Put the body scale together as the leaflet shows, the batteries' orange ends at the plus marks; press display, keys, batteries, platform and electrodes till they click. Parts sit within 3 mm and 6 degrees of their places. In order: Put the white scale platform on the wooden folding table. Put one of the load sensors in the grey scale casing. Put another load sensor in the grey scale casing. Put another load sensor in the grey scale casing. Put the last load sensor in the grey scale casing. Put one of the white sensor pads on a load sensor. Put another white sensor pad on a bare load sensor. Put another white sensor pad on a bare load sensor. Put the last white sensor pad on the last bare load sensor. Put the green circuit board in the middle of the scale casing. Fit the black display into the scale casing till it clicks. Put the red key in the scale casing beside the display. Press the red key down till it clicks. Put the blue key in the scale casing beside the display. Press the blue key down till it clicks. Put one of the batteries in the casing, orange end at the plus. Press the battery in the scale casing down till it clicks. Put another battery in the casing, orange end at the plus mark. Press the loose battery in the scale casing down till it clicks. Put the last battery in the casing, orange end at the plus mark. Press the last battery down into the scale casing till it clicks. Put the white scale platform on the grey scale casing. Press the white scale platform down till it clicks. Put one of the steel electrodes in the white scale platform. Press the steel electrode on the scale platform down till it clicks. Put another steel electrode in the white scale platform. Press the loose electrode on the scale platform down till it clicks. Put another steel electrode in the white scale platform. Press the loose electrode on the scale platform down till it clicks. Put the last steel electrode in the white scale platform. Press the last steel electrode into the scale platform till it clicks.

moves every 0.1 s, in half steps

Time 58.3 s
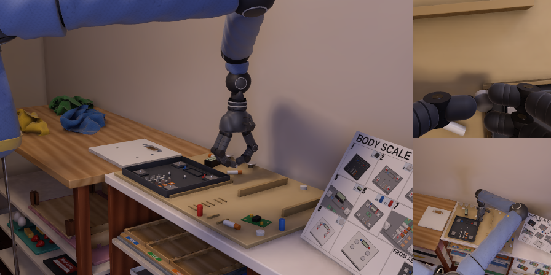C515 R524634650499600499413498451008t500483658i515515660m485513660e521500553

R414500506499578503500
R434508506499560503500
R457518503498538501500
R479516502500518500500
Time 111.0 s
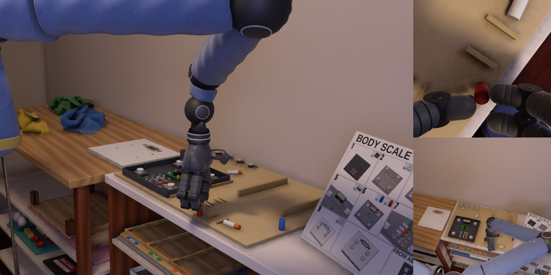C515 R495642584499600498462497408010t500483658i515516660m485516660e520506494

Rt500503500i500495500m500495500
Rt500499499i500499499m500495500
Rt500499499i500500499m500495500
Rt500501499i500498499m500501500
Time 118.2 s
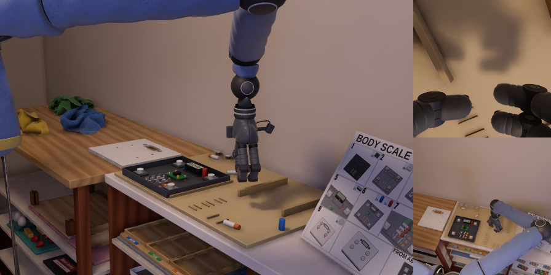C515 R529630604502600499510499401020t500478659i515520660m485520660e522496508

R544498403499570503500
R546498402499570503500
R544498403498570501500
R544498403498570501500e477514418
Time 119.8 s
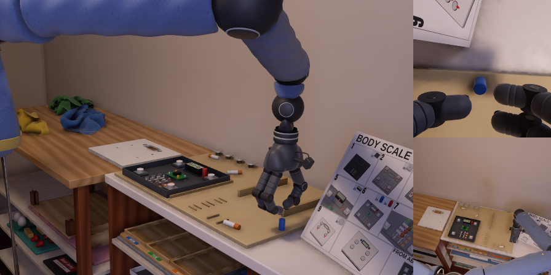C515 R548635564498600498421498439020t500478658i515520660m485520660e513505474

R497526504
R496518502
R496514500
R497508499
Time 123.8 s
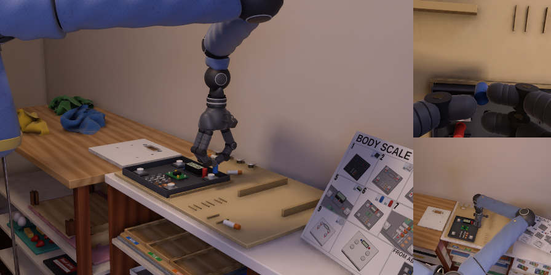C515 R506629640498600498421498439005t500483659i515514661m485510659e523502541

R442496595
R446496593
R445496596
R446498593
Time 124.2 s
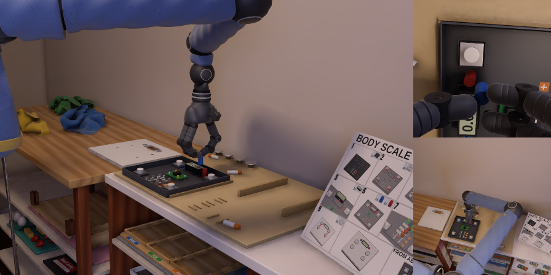C515 R495629661498600498421497439005t500483659i515514661m485510659e520504562

R442498595e471490599
R445502592e464474600
R450506585e465488588
R465522555e478516555
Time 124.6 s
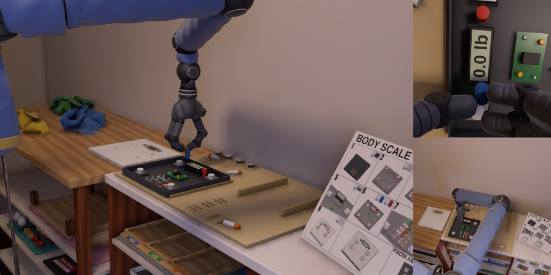C515 R485630677498600498421497439005t500483659i515514661m485510659e512501583

R484528526e488524530
R496520506
R497506499503500501500
hold
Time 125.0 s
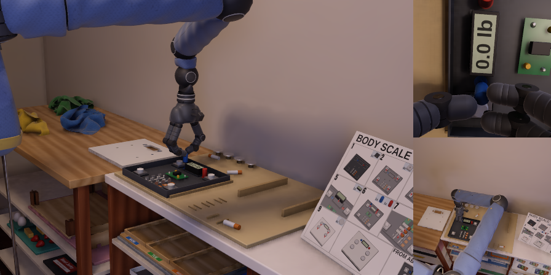C515 R483635681498600499421498439005t500483659i515514661m485510659e511504587

hold
R496512502501500497500
R496526502
R496530502501500497500
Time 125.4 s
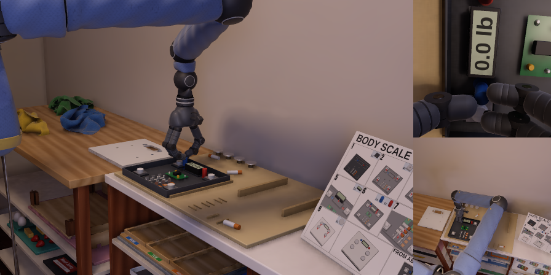C515 R483639681499600499421499439005t500483659i515514661m485510659e511506587

R498520501t500502499i500496498
R497510499t500501500i500499499
Rt500499500i500501500m500501500
Rt500497500i500502500m500503500
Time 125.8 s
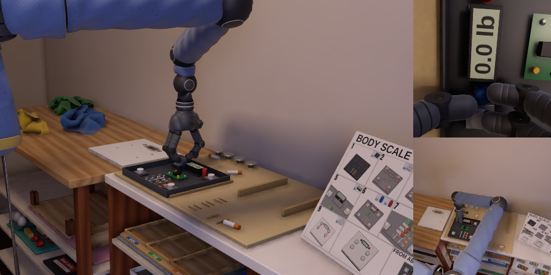C515 R483641681499600500421499439006t500483659i515514661m485510659e511508587

Rt500496500i500504500m500504500
R498498501
Rt500499500m500504501
Rt500501500m500504501
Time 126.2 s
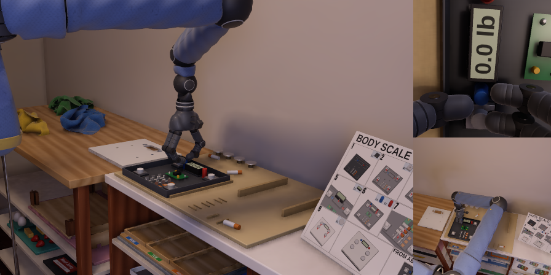C515 R483641681499600500421499439013t500480659i515517661m485514660e511508587

hold
hold
R496488495501500497500t500501500i500499500
R493480490503500496500
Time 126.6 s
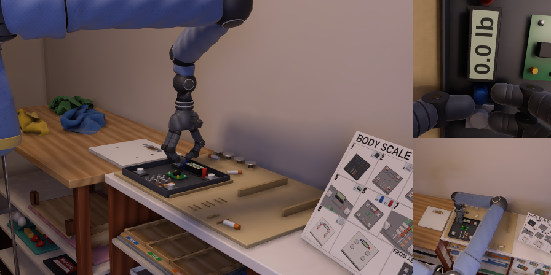C515 R483640680501600500421501439013t500481659i515517661m485517660e511507587

R490482485505500496500
R489492483505500496500
R492504488
R496512495
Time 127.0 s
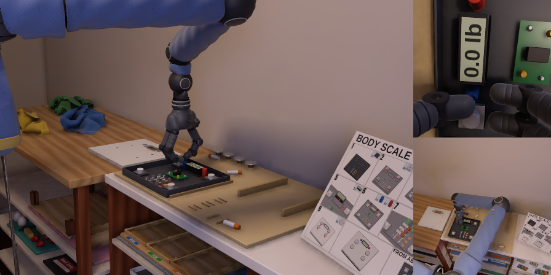C515 R482639678503600503421504439012t500482659i515517661m485517660e512506584

R496520502
R498524501
R496522497
Rt500498504
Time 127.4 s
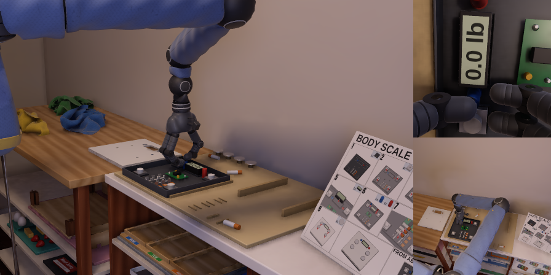C515 R482641678503600503421505439011t500483655i515517661m485517660e512508584

Rt500497505
Rt500497506
R494512496
R496490495496498502500t500496507e500490500
R505468496496492502500t500492507i500504499m500504500
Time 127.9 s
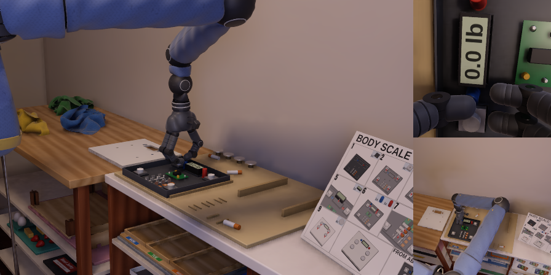C515 R482640678503600503422504438013t500481660i515517661m485517660e512507584

R538462490496472500500t500492505
R571466485496450500500t500497499i500503500
R591480480494438501500t500501497
R598490481495434503500e502468486
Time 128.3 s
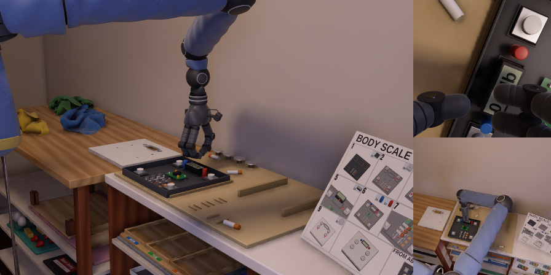C515 R498634674502600500449501414021t500477660i515520660m485521660e514499580

R597498484495434503500
R599496483496434500500t500501499
R594496483496434502500
R588498484496440502500
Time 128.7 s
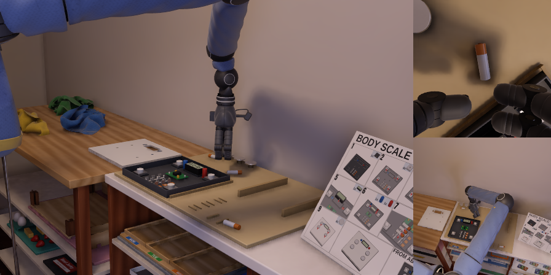C515 R516634671500600498489498401020t500478659i515520660m485521660e513493578

R561508488498458501500
R532518493499476498500e502520504
R510514497e504526503
hold
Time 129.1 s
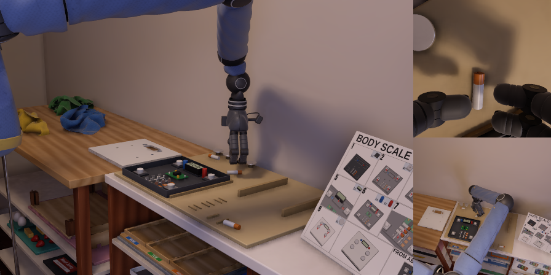C515 R526638669500600497511497401020t500478659i515520660m485521660e514495578

hold
hold
R495514503500498500500
R495530503
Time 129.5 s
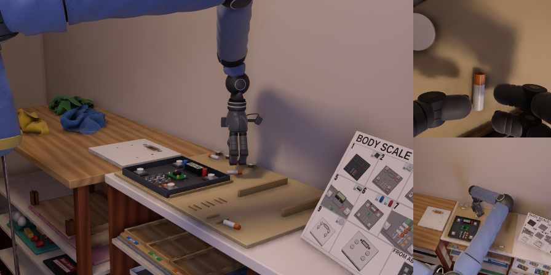C515 R525640669500600497511497401020t500478659i515520660m485521660e514496578

R495534503
R495526503
R495520503
R496514500
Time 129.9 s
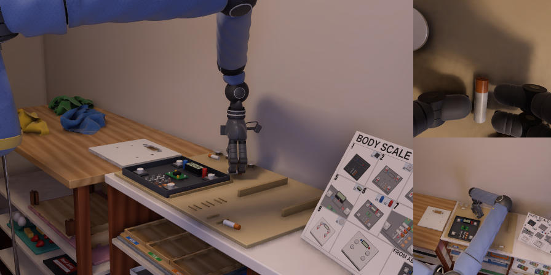C515 R525646670500600496512496401020t500478659i515520660m485521660e513500580

R497506499
R497502499
hold
Rt500505500i500495500m500495500
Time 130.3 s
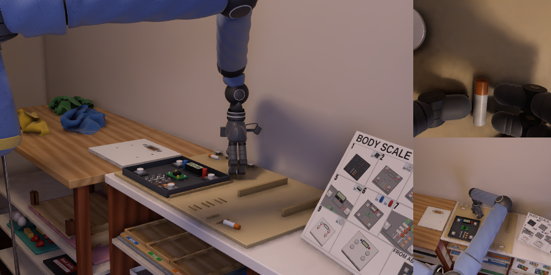C515 R525647670500600497512497401020t500478659i515520660m485521660e513501580

hold
Ri500495500m500495500
Rt500503500i500495500m500495500
Rt500503500i500495500m500495500
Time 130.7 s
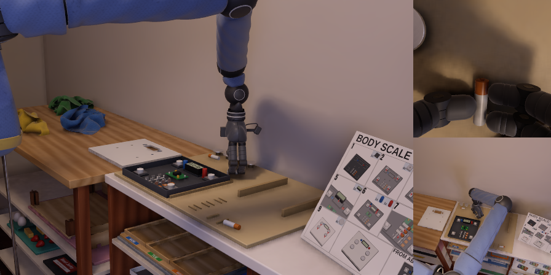C515 R525647670500600497512497401008t500483659i515514660m485514660e513501580

Rt500503500i500495500m500495500
Rt500499500i500499500m500495500
Rt500501499i500499499m500499499
Rt500503497i500497498m500498498
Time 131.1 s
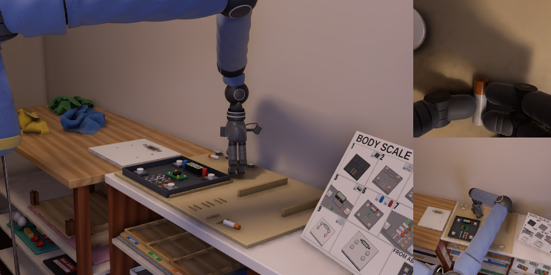C515 R525646670500600497512497401006t500483659i515512660m485512661e513501580

Rt500505497i500497498m500498498
hold
Rt500505497i500496498m500497498
hold
hold
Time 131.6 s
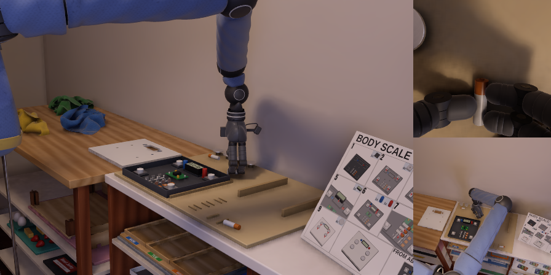C515 R525647670500600497512497401006t500483659i515512660m485512660e513501580

R498478501
R493458499
R471440490498510501500
R445438478497524504500
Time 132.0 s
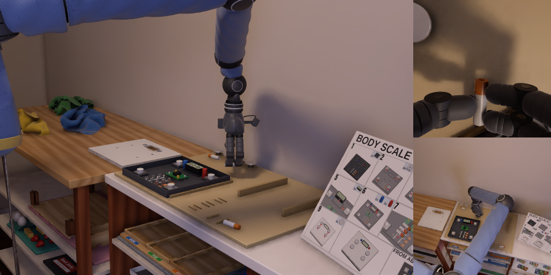C515 R523640669500600496509496400006t500483659i515512660m485512660e514497578

R420458468495536504500e508486471
R400482460494544505500
R392496457492548506500
R392498457492548506500
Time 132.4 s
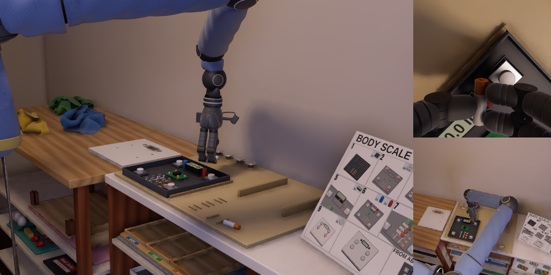C515 R504634661496600494479493402006t500483659i515512660m485512660e516496571

R390500458492548506500e509526482
R390500458492548506500e505524488
R388500457489548505500
R389498456489548505500
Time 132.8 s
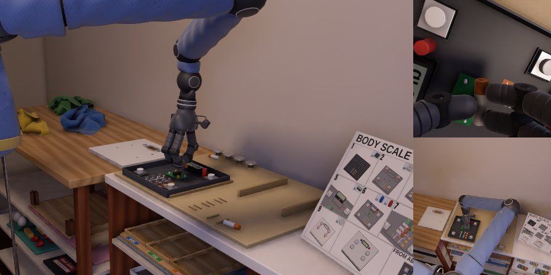C515 R478634651490599491444486419006t500483659i515512660m485512660e518500567

R395498458489548505500
R400502460489546505500
R426510472490532503500e502530504
R454520483493518504500e496524511
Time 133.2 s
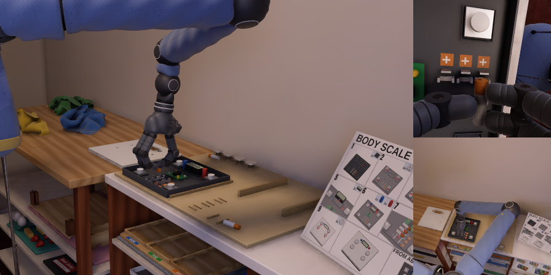C515 R461636644485598488424481438006t500483659i515512660m485512660e519507566

R478514495496508502500
hold
hold
hold
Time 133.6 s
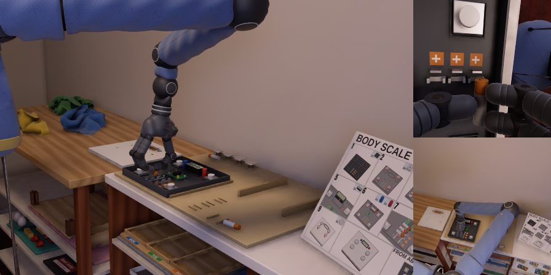C515 R459637643484598488422480440006t500483659i515512660m485512660e518508567

R496512502
R495526503
R495528503
R496522502500500500500t500504498i500497499m500497499
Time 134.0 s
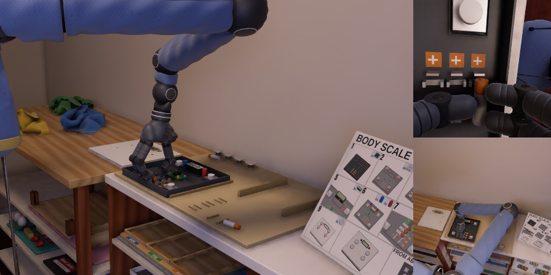C515 R459642644484598487422479440006t500483659i515512660m485512660e518511568

R498510501t500501500i500499500m500499500
Rt500499500i500501500m500501500
Rt500497500i500502500m500502500
Rt500496500i500504500m500504500
Rt500497500i500505500m500505500
